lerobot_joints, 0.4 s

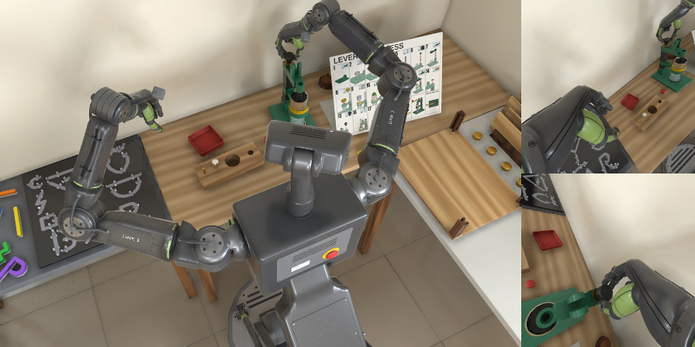R joints 109 46 -92 67 108 -70 -16, 605 -265 282, 1 0 -100, 78 62 1, 26, tips 13 25 124, 24 66 125, 6 66 125, -10 40 64, -21 39 57. L joints 102 56 -45 105 100 -103 44, 398 225 412, -6 -25 -97, -96 26 -1, 35, tips 16 -21 125, 21 -72 125, 5 -72 125, -13 -72 122, -27 -75 109. Torso joints 335. Base. Camera -429 274 1309, 52 -21 -83, -41 -91 -3
{"right_j1.pos": 109.4, "right_j2.pos": 45.5, "right_j3.pos": -91.5, "right_j4.pos": 67.2, "right_j5.pos": 107.9, "right_j6.pos": -70.4, "right_j7.pos": -16.4, "right_grip.pos": 27, "right_thumb_x.pos": 13.5, "right_thumb_y.pos": 24.9, "right_thumb_z.pos": 124.0, "right_index_x.pos": 24.0, "right_index_y.pos": 66.3, "right_index_z.pos": 125.4, "right_middle_x.pos": 6.0, "right_middle_y.pos": 66.2, "right_middle_z.pos": 124.6, "right_ring_x.pos": -10.0, "right_ring_y.pos": 40.2, "right_ring_z.pos": 63.7, "right_little_x.pos": -21.2, "right_little_y.pos": 39.4, "right_little_z.pos": 57.4, "left_j1.pos": 102.5, "left_j2.pos": 56.3, "left_j3.pos": -44.9, "left_j4.pos": 105.1, "left_j5.pos": 99.8, "left_j6.pos": -103.2, "left_j7.pos": 44.3, "left_grip.pos": 37, "left_thumb_x.pos": 15.6, "left_thumb_y.pos": -21.4, "left_thumb_z.pos": 124.6, "left_index_x.pos": 20.9, "left_index_y.pos": -71.9, "left_index_z.pos": 125.1, "left_middle_x.pos": 4.5, "left_middle_y.pos": -71.6, "left_middle_z.pos": 125.4, "left_ring_x.pos": -12.8, "left_ring_y.pos": -72.0, "left_ring_z.pos": 121.5, "left_little_x.pos": -27.4, "left_little_y.pos": -74.8, "left_little_z.pos": 108.7, "t1.pos": 335.0, "forward.pos": 0.0, "left.pos": 0.0, "turn_left.pos": 0.0}

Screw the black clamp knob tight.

{"right_j1.pos": 119.2, "right_j2.pos": 43.9, "right_j3.pos": -104.9, "right_j4.pos": 81.3, "right_j5.pos": 84.3, "right_j6.pos": -70.8, "right_j7.pos": 44.5, "right_grip.pos": 12, "right_thumb_x.pos": 18.3, "right_thumb_y.pos": 52.8, "right_thumb_z.pos": 115.0, "right_index_x.pos": 21.7, "right_index_y.pos": 50.6, "right_index_z.pos": 121.0, "right_middle_x.pos": 5.7, "right_middle_y.pos": 55.8, "right_middle_z.pos": 120.6, "right_ring_x.pos": -10.0, "right_ring_y.pos": 40.2, "right_ring_z.pos": 59.1, "right_little_x.pos": -20.7, "right_little_y.pos": 40.0, "right_little_z.pos": 54.6, "left_j1.pos": 102.6, "left_j2.pos": 56.1, "left_j3.pos": -44.9, "left_j4.pos": 104.7, "left_j5.pos": 99.7, "left_j6.pos": -103.3, "left_j7.pos": 44.1, "left_grip.pos": 37, "left_thumb_x.pos": 15.5, "left_thumb_y.pos": -21.5, "left_thumb_z.pos": 124.7, "left_index_x.pos": 21.0, "left_index_y.pos": -72.8, "left_index_z.pos": 125.3, "left_middle_x.pos": 4.5, "left_middle_y.pos": -71.8, "left_middle_z.pos": 125.5, "left_ring_x.pos": -12.7, "left_ring_y.pos": -71.8, "left_ring_z.pos": 121.9, "left_little_x.pos": -27.3, "left_little_y.pos": -74.8, "left_little_z.pos": 108.7, "t1.pos": 333.8, "forward.pos": 0.0, "left.pos": -0.1, "turn_left.pos": 0.0}
